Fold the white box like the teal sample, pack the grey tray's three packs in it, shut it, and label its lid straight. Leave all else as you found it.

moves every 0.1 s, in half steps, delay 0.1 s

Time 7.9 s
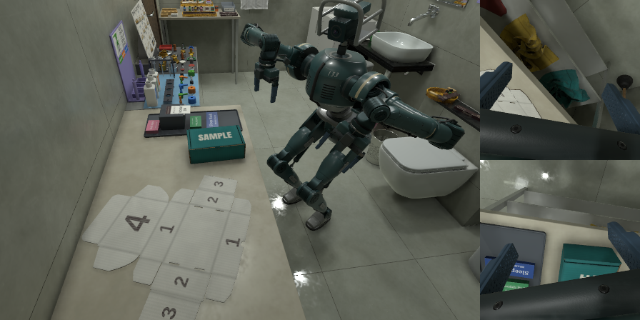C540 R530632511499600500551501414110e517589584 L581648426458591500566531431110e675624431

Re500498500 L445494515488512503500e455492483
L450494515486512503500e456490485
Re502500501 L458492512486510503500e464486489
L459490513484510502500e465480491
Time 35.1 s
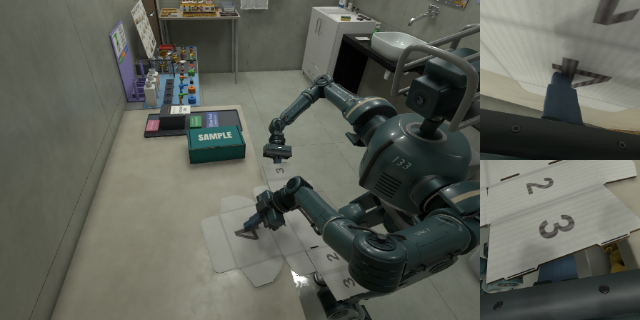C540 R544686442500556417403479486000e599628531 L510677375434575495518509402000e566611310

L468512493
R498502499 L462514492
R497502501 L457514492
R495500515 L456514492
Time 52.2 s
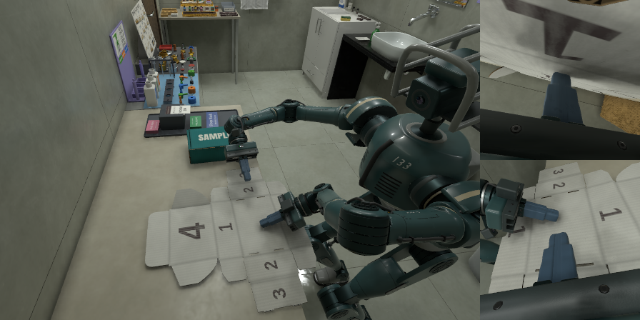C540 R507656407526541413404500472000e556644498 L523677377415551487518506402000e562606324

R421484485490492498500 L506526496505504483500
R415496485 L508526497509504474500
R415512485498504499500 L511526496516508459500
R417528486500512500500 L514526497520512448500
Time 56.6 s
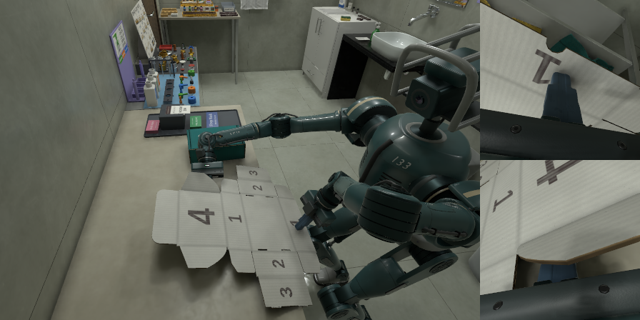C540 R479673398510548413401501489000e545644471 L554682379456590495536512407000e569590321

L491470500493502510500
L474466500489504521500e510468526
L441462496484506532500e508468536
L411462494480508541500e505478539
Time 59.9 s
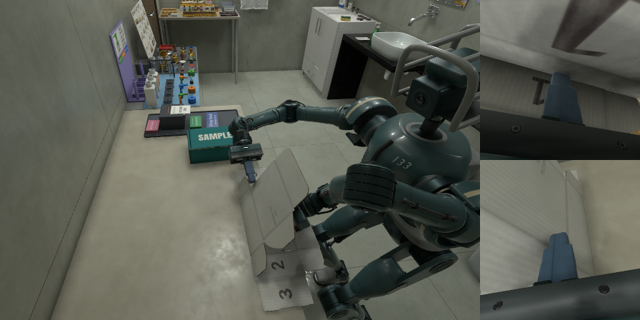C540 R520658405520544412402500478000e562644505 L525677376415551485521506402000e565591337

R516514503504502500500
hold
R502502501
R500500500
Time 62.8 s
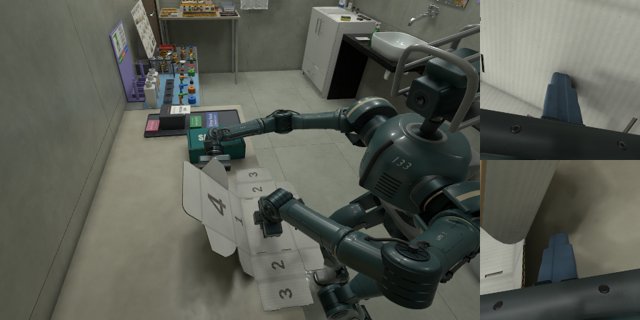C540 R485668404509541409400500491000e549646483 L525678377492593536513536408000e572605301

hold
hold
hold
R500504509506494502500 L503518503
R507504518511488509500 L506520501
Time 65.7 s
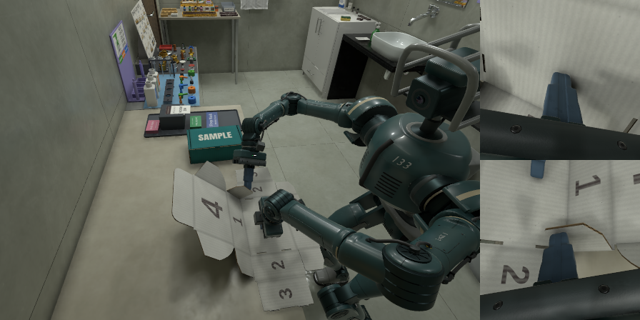C540 R514666412498571429415461464000e563637508 L525678377491593537513538408000e573605301

R580498532476500494500
R594498524471504496500
R602498520467506495500
R604502517467506495500
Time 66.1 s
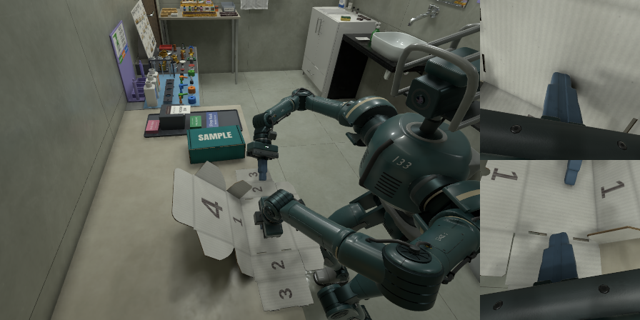C540 R531666417498558418414458472000e581637523 L525678377491593537513537408000e573605301

R601512509468506493500
R600524502468506488500
R596532496470506485500
R587536494471506485500
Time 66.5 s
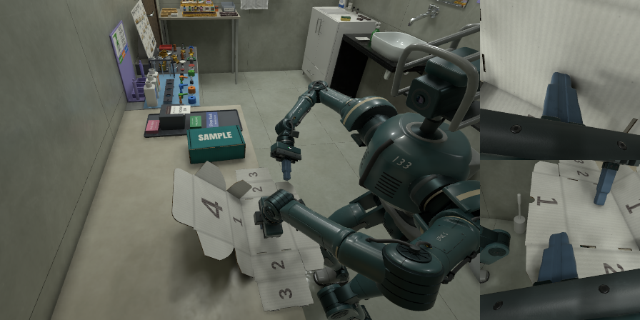C540 R553669419497537407410459487000e598631530 L525678377491593537513538408000e573605301

R563548495477504488500
R535562494482502492500
R510570491487500494500
R491568490489500495500e477558483
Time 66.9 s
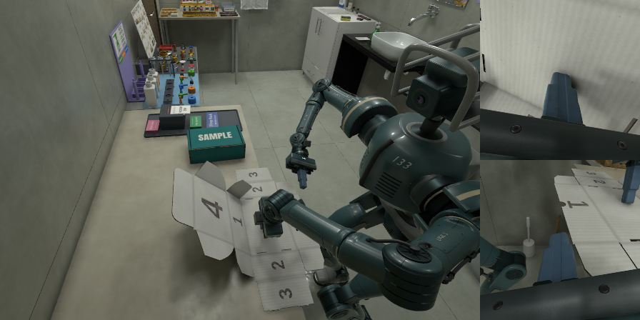C540 R565680418497521402406465496000e599637530 L525678377491593537513538408000e573605301

R469546482
R451522477498500499500
R450508478
R460504482
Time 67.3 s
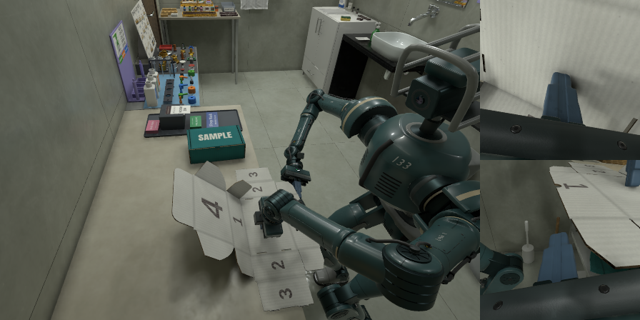C540 R558688414497517402406467497000e593646526 L525678377491593537513538408000e573605301

R476502490
hold
hold
hold
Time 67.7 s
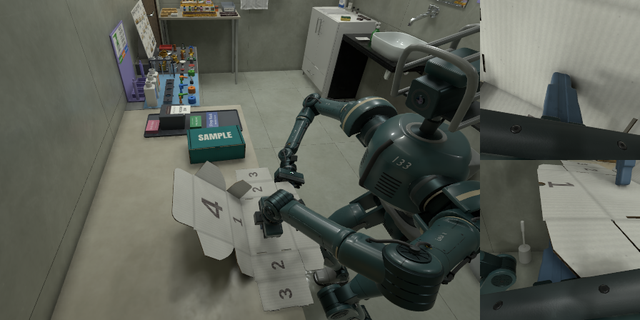C540 R554688412497518402406467497000e591647525 L525678377491593537513538408000e573605301

hold
hold
R500500500
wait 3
R503486497 L504522500
R508470497501500503500
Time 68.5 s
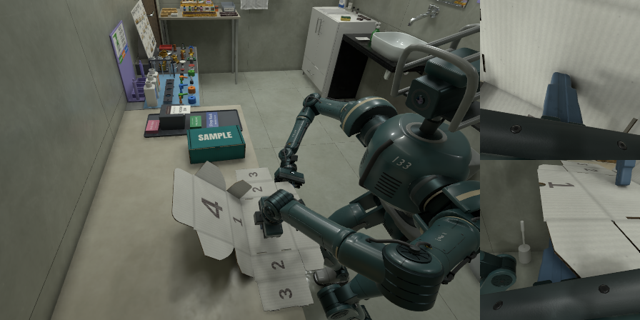C540 R555687412497518402406467497000e591647525 L525678377491593537513537408000e573605301

R508454497504502506500 L505522498
R504444495507502509500
R494438493510502513500
R482436490511502516500
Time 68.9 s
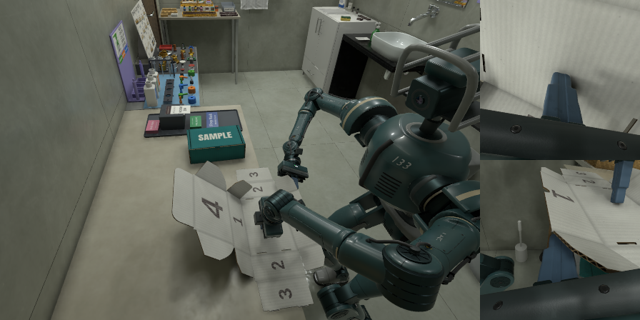C540 R555675411493524403409459497000e592640527 L525678377492593537512538408000e573605300

R467442486511502516500
R456452481513502516500
R447466477517498516500
R442476473524494515500
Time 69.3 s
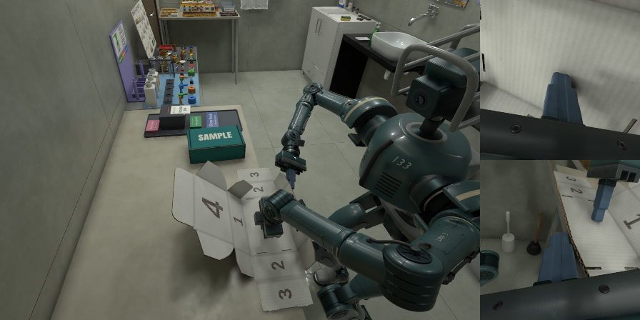C540 R547666408490532406413450492000e586634525 L525678377492593537512537408000e573605300

R440494472531490514500e425464463
R441506474534488513500e424468454
R450516480533488510500e436476457
R459522484527490507500
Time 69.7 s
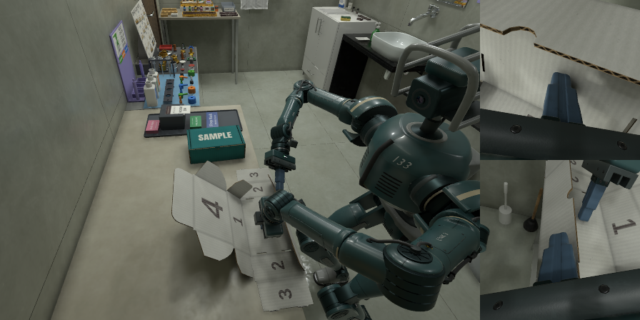C540 R537666403495553415420447472000e571628517 L525678377492593537513537408000e573605300

R467522486522490505500
R474520489518492504500
R483514493512496503500
R489510495502500501500
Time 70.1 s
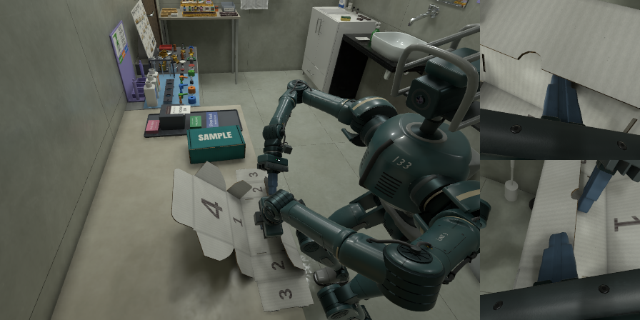C540 R533668401498563422424449461000e565626512 L525678377491593537513538408000e573605300

R497504503494504498500
R506498507488508497500
R521492511479512493500
R534488517469514491500
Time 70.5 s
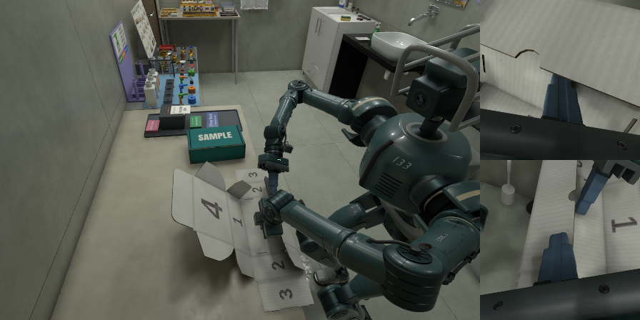C540 R536666402494553416420447472000e569627515 L525678377491593537513538408000e573605300

R547492523464516489500
R552498527462516488500
R551512533474512489500
R546524535491506492500
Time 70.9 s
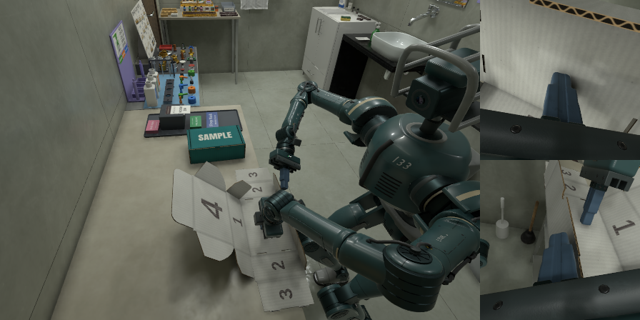C540 R547666409489534407414449491000e584633525 L525678377491593537513537408000e573605300

R534526528501500494500
R521522522506498496500
R508512512505498498500
R503504503503498499500
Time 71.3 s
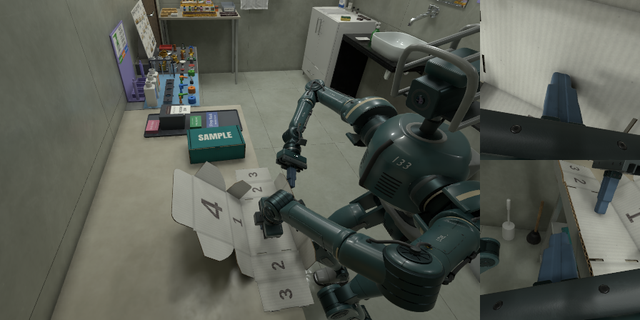C540 R551670412490537408413451489000e590632528 L525678377491593537513537408000e573605300

hold
R498502499
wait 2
R498506506507498503500 L504522502
R498512514519494506500 L504520502
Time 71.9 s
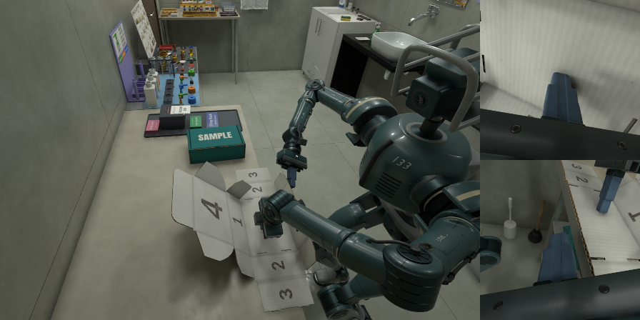C540 R551670413491539408414450487000e590631528 L525678377492593537513537408000e573605301

R498518525532490512500
R496524533539486515500
R493526536541486516500
R488520532536488513500
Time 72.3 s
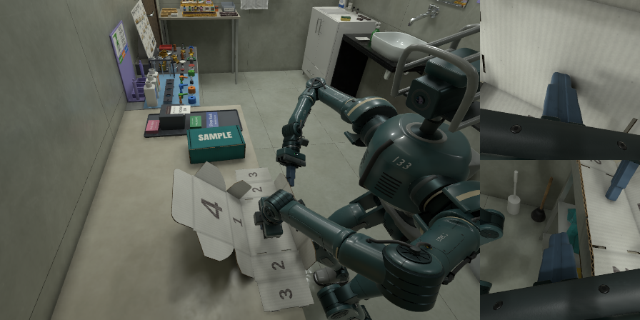C540 R551674418493558419420448470000e590629528 L525678377492593536513537408000e573605301

R473502523523490508500
R452486514512492503500
R440476498506488502500e454490480
R437472479502484501500e437492468
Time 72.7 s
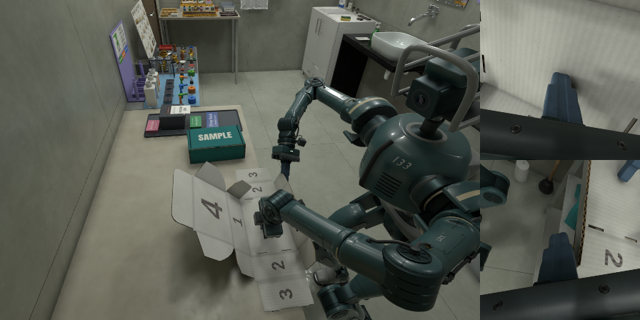C540 R544673423495569428426450456000e584628525 L525678377492593536513537408000e573605301

R447474457500482500500
R461480439500480500500
R484488427500478500500
R504498425498476499500
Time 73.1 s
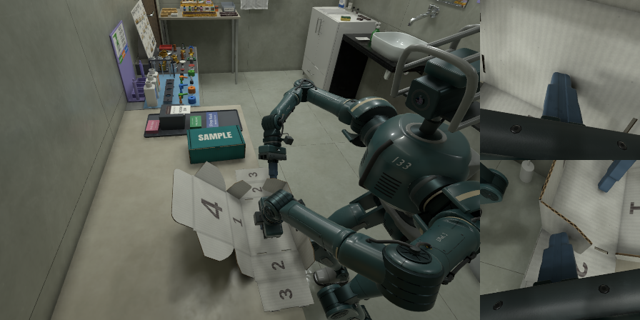C540 R534668413506570429433450445000e568628515 L525678377492593536513537408000e573605301

R527512433498476499500
R541520446500476500500
R531516468500484500500
R511508490
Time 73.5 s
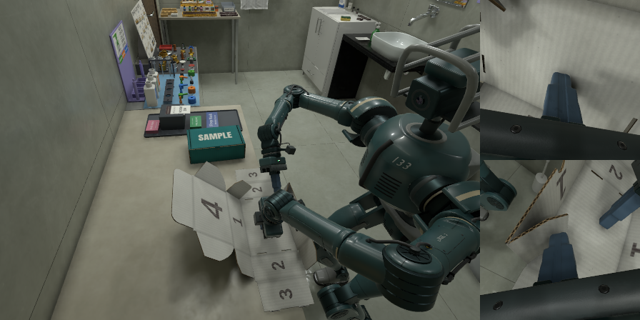C540 R541670399519570431444450434000e560630506 L525678377492593536513537408000e573605301

R482496516500510500500
R458484541500522500500
R454484570500528500500
R465492590502530496500e565484561
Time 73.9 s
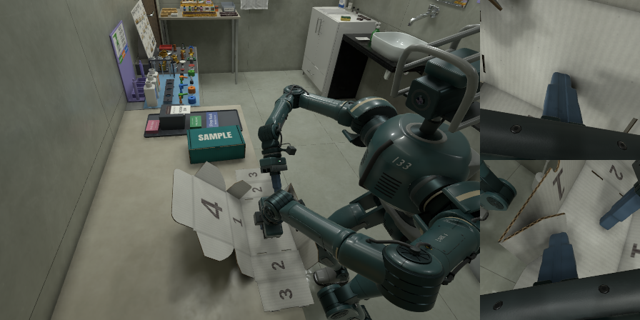C540 R534668407510570429436450442000e565629512 L525678377492593537513537408000e573605301

R482502601503532488500
R493508606504534480500
R499516608507534475500
R501516607507532473500
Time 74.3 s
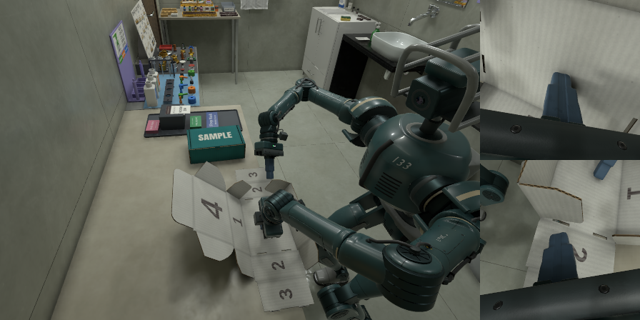C540 R533669430501571430418461459000e582627524 L525678377492593536513537408000e573605301

R501516603507532473500
R502516595505530474500
R501512572504522480500
R499508548504516486500
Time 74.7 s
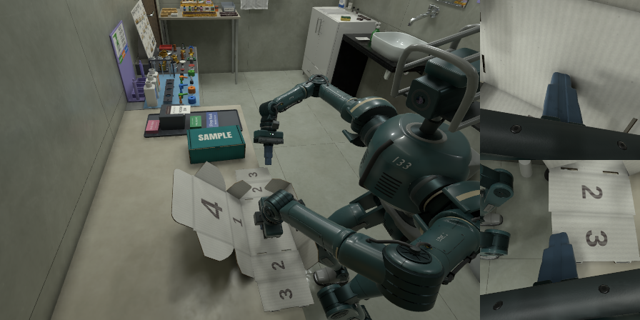C540 R533672450500574433405478476000e595626530 L525678377492593536513537408000e573605301

R499506523
hold
hold
hold
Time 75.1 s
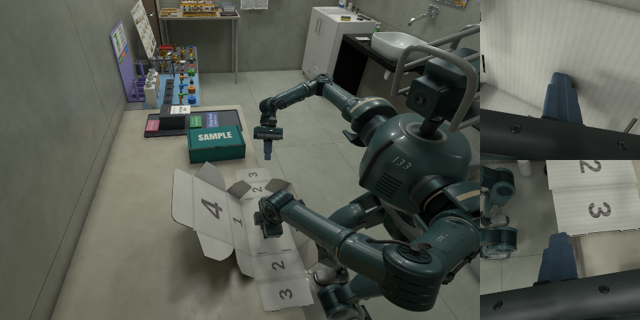C540 R533673453499575433404480479000e597626530 L525678377492593536513537408000e573605301

hold
R499516508504504495500 L502520501
R498534514508510492500
R498558514509512493500
R499572506511510496500
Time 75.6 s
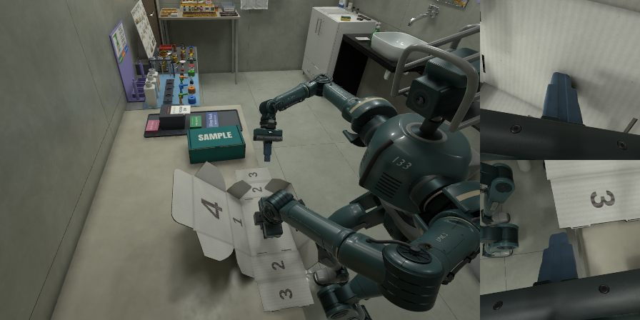C540 R533681455498578438402485485000e597626530 L525678377492593536513537408000e573605301

R497562488508506497500
R493542471
R491520461
R492500464498500499500
